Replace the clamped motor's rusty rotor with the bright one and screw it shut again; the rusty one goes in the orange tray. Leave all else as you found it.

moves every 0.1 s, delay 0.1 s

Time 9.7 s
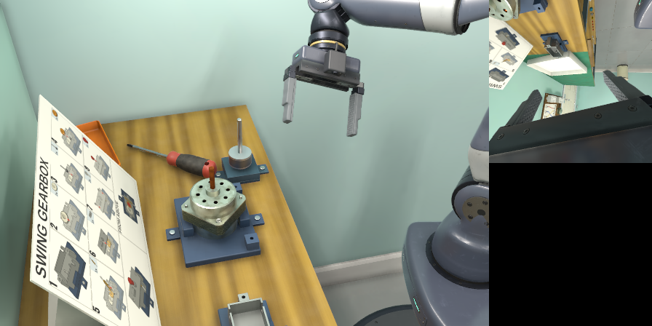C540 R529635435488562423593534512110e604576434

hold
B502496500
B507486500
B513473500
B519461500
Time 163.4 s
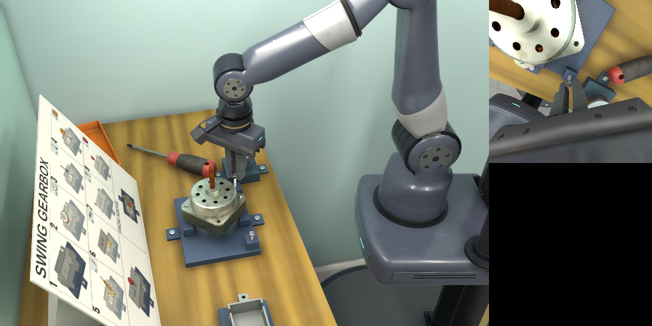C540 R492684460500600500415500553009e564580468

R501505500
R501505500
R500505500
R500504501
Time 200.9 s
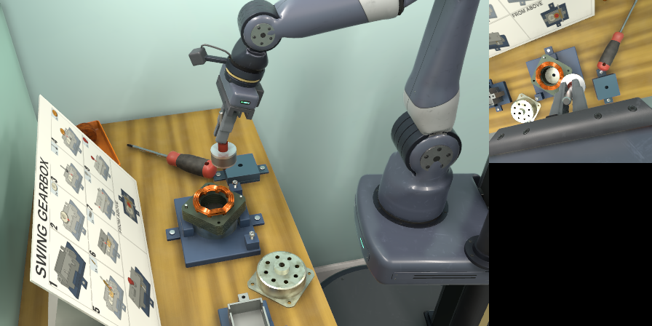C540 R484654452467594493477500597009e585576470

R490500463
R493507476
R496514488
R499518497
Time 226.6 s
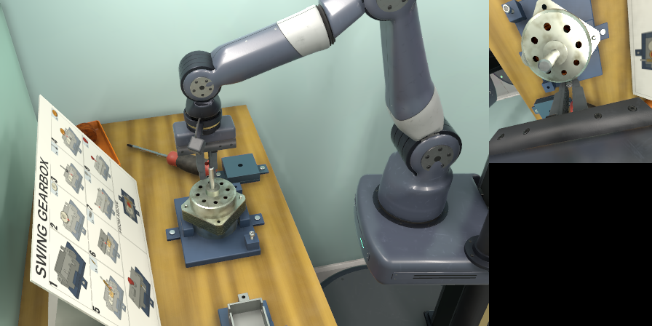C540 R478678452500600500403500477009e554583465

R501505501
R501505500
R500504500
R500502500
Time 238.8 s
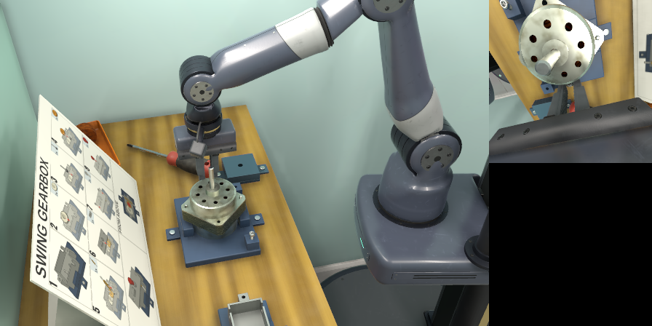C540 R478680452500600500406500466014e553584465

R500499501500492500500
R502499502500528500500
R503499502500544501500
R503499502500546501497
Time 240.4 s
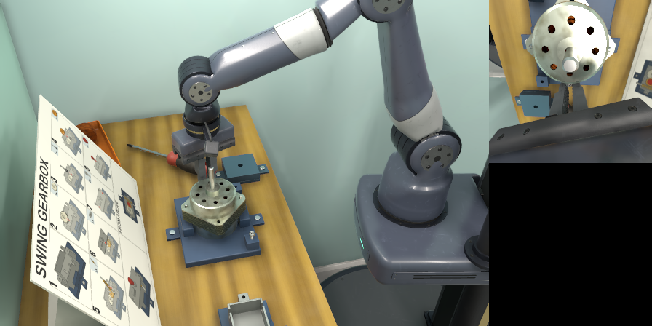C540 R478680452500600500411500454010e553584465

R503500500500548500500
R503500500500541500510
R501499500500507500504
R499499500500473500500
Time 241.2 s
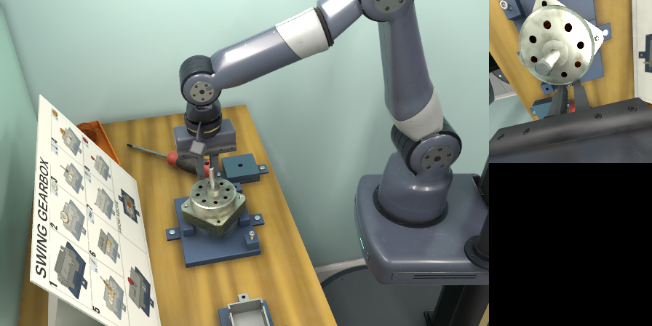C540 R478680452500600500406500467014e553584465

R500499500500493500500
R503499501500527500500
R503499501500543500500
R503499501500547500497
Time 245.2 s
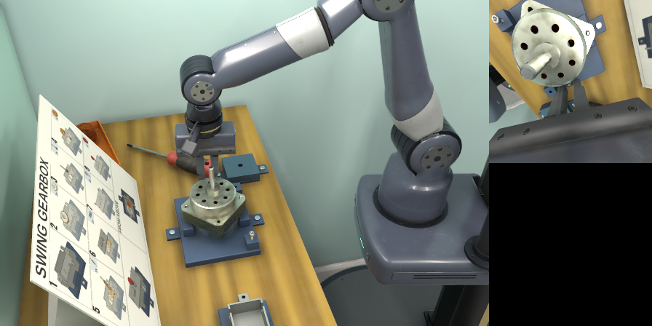C540 R479680452500600500401500484014e553584465

R499499499500459500493
R500499500500492500500
R503499501500527500500
R503499501500543500500
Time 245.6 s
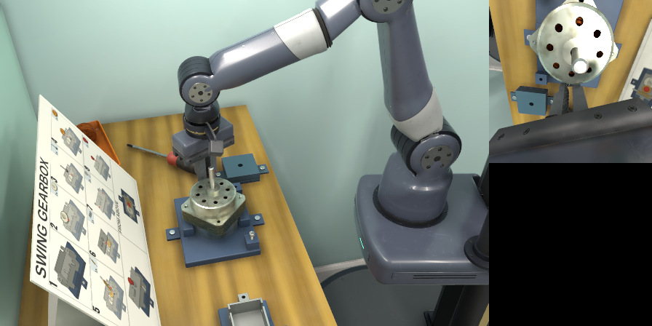C540 R478680452500600500419500442010e553584465

R503499501500546500496
R503499501500546500500
R502499500500539500510
R501499500500508500504
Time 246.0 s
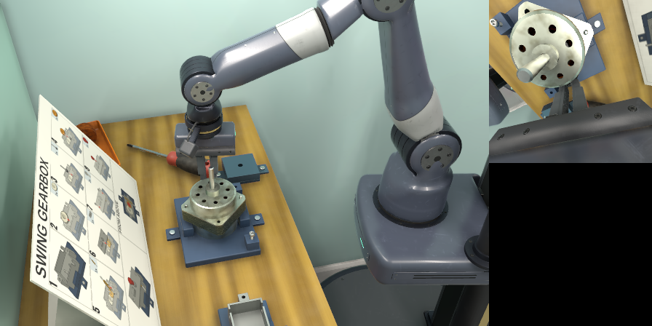C540 R479680452500600500400500505010e554584465

R499499500500473500500
R498500501500456500500
R498500501500454500500
R499499500499453500500
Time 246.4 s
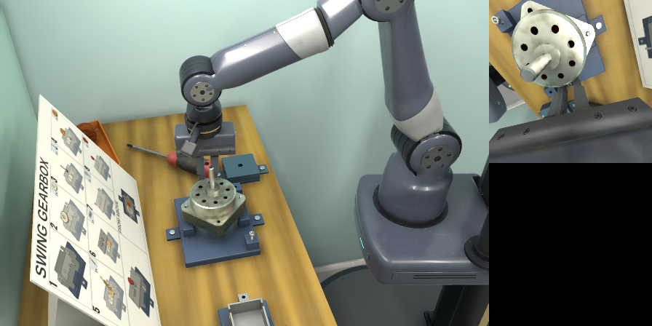C540 R478680452500600500401500484014e553584465

R500499499499460500493
R500499500500493500500
R503500502500527500500
R503500502500543500500
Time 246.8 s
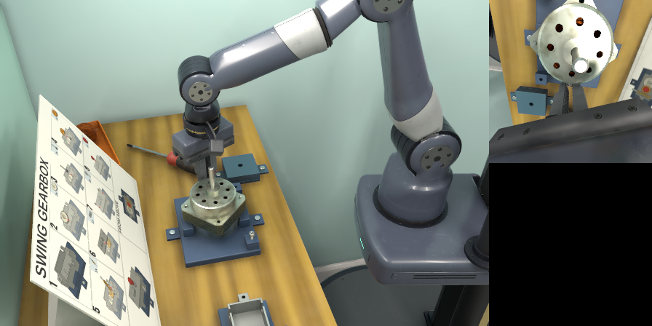C540 R478680452500600500419500442010e553584465

R503500501501546500497
R503500501501547500497
R502500500500540500510
R501500500500508500504
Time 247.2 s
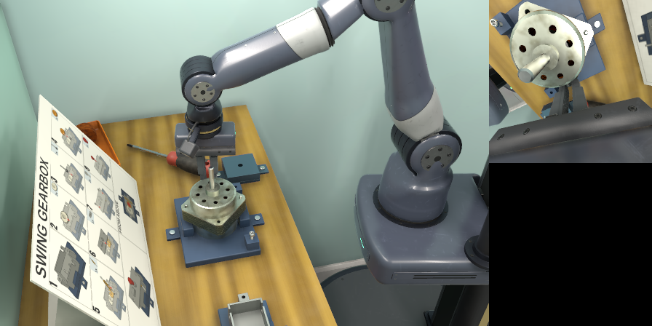C540 R479680452500600500400500505010e554584465

R499500501500473500500
R499499501500456500500
R498499500499453500500
R499499500499453500500
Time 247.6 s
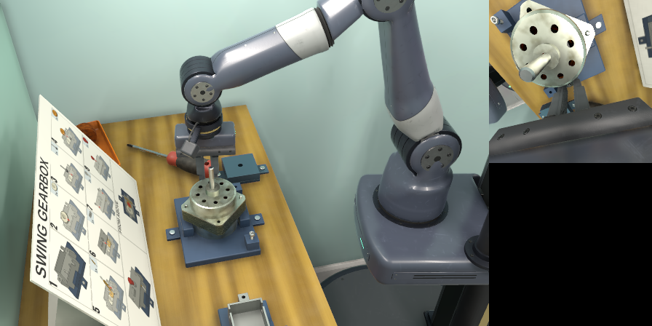C540 R479680452500600500401500485014e554584465

R499500500500459500493
R500499500500492500500
R503499501500526500500
R503499501500543500500
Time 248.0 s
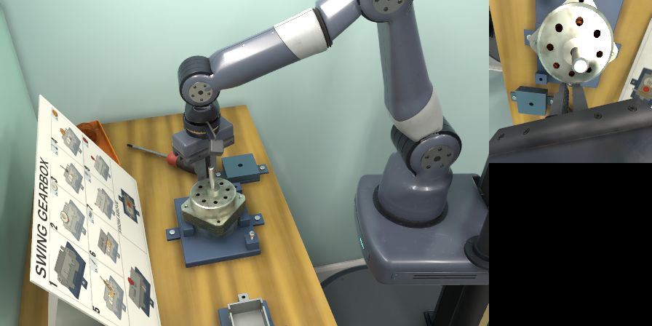C540 R478680452500600500419500442010e553584465

R503499501500547500497
R503499501500546500497
R502499500501540500504
R501499500500508500500
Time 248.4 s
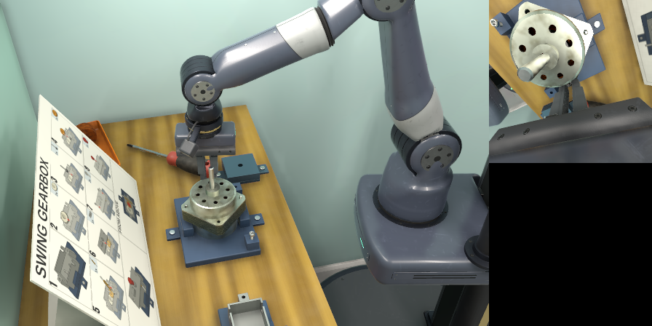C540 R479680452500600500400500505010e554584465

R499500501500473500500
R499500501500456500500
R498500500500453500500
R499499500500453500500
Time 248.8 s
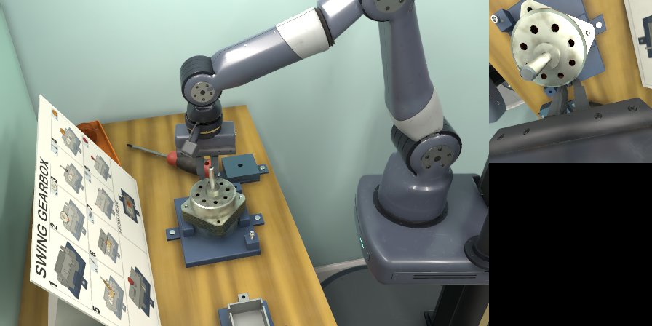C540 R479680452500600500401500484014e554584465

R499499500500461500493
R500499500500493500500
R502500501500526500500
R503500501500544500500
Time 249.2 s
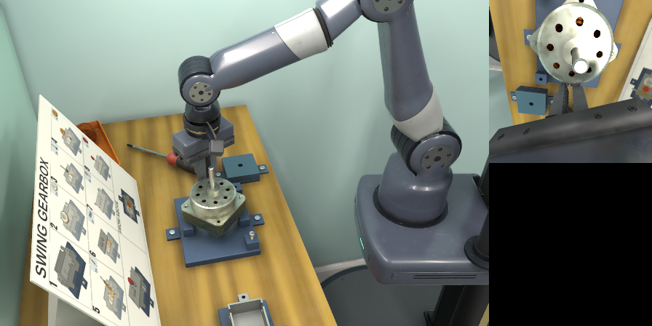C540 R478680452500600500419500441010e553584465

R503500501500547500500
R503500501500546500497
R502500500500541500504
R501500500500508500500
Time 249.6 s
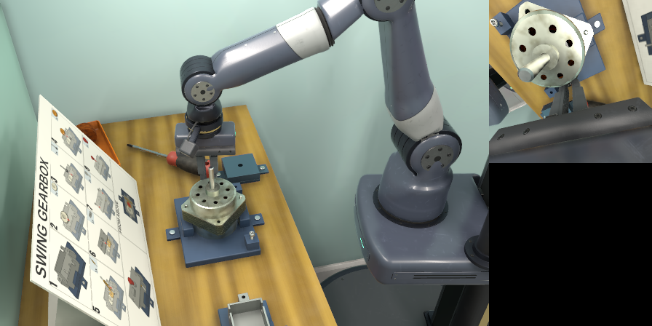C540 R479680452500600500400500505010e554584465

R500499501500473500500
R499499501500456500500
R498499500499453500500
R498500499499454500500
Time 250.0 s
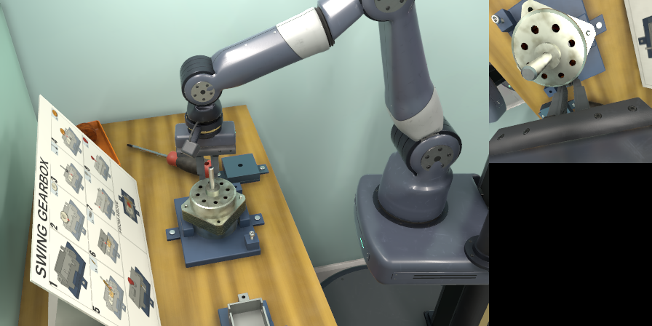C540 R479680452500600500401500483014e554584465

R499500500500459500493
R500499501500492500500
R502499501500527500500
R503499502500544500500
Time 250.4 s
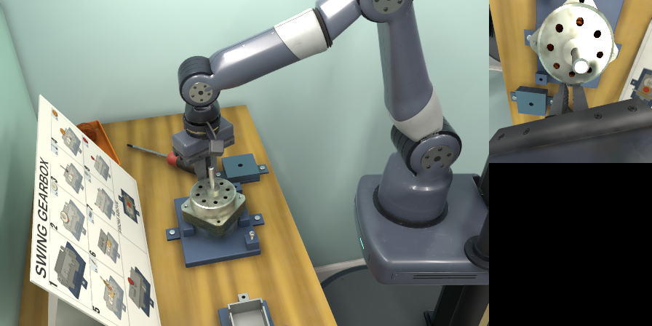C540 R478680452500600500419500442010e553584465

R503499501501548500500
R503499501501547500497
R503499501500543501497
R502499500500527501497
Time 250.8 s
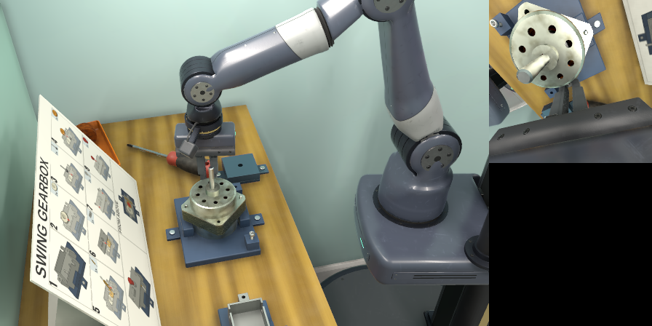C540 R479680452500600500400500506010e554584465

hold
R500499501500501500497
R500499501500500500497
R500499501500497500504
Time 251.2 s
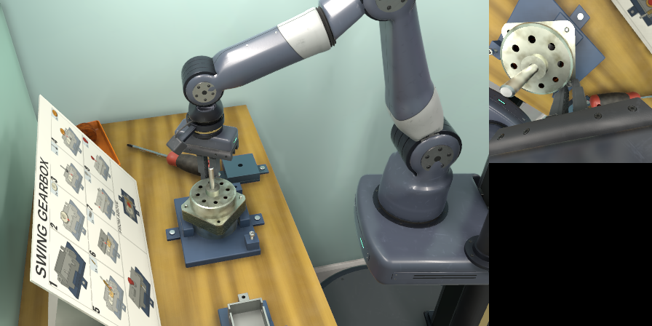C540 R479680452500600500404500529010e554583465

R499499501500480500500
R498499501500463500500
R499500500500455499500
R499500500500453499500
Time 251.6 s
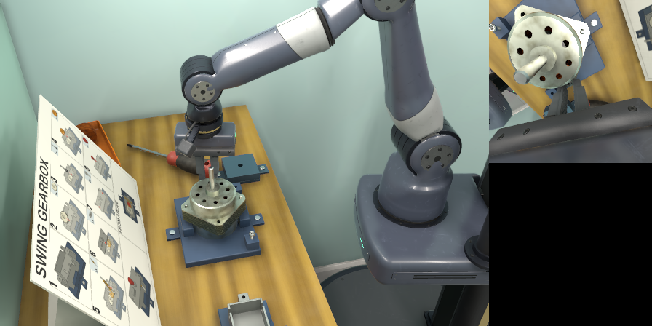C540 R479680452500600500400500493014e554584465

R499500500499453500500
R499499500499460500493
R500499500500492500500
R503499501500527500500
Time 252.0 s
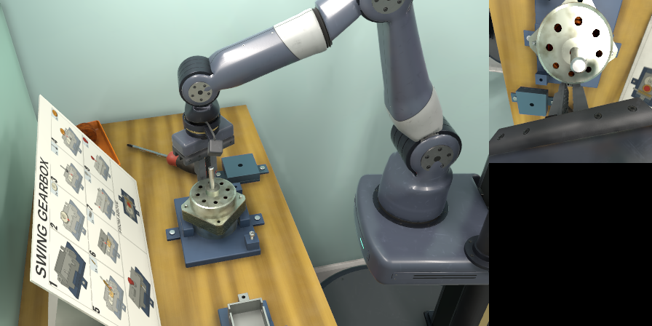C540 R478680452500600500421500438010e553584465

R503499501500543501500
R503499501500547500497
R503499501500547500497
R502499500500540500504
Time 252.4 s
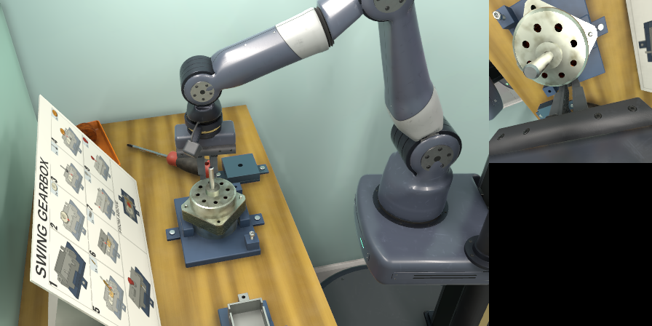C540 R479680452500600500400500496010e553584465

R501499500500508500500
R499499501500472500500
R499500501500457500500
R499500500500453500500
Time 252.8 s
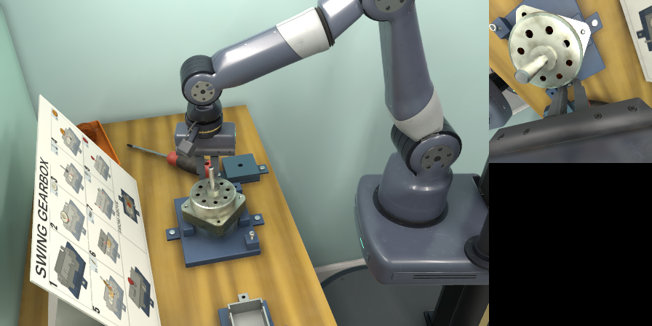C540 R479680452500600500400500492014e554584465

R499500500500453500500
R499499500500460500493
R500499500500492500500
R503499501500527500500
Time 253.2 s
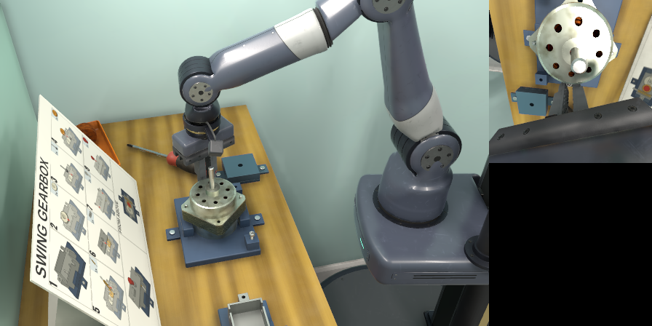C540 R478680452500600500422500438010e553584465

R503499502500544500500
R503499501500547500496
R503499501500547500500
R502499500500539500510
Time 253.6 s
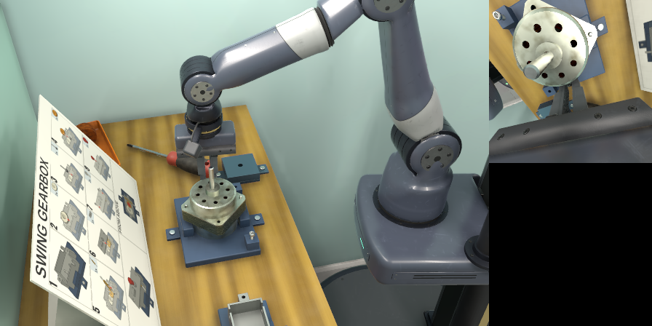C540 R479680452500600500400500496010e554584465

R501499500500508500504
R499499501500473500500
R499500501500457500500
R499500500500453500500
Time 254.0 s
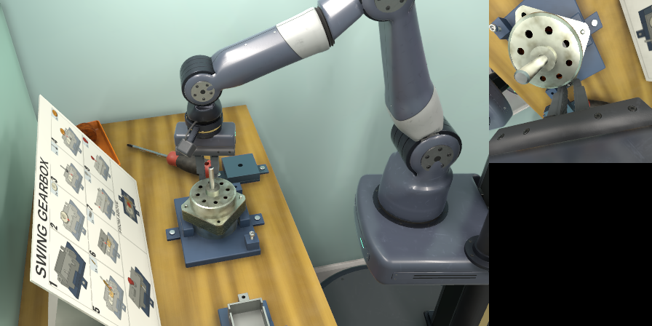C540 R479680452500600500400500493014e554584465

R499500499500454500500
R499499500500460500493
R500499501500491500500
R502499502500527500500
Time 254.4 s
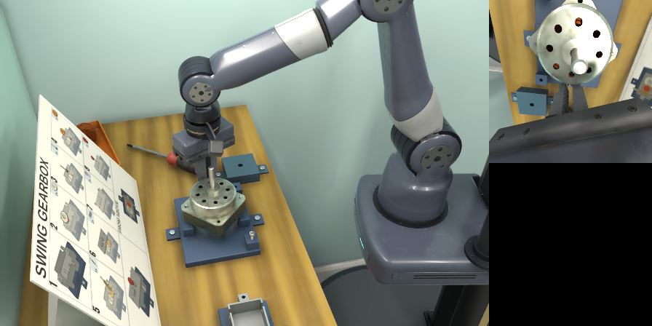C540 R478680452500600500421500438010e553584465

R503499502500544500500
R503499502500546500497
R503499501500546500497
R502499501500540500504
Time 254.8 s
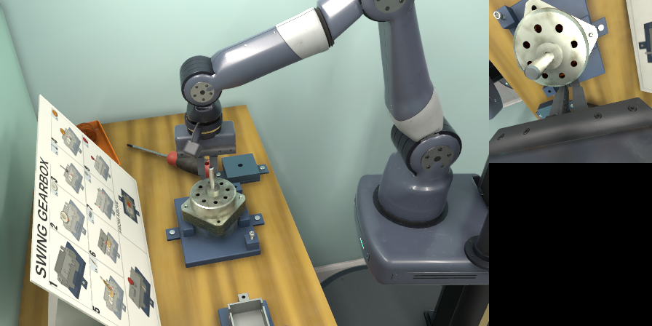C540 R479680452500600500400500496010e554584465

R501499501500509500500
R499499501500473500500
R499500500500456500500
R499500500500454500500
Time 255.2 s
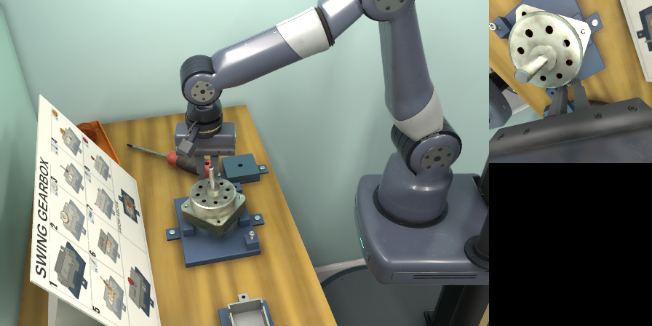C540 R479680452500600500400500492014e554584465

R499499500500454500500
R499499500500460500493
R500500500500493500500
R503500501500527500500
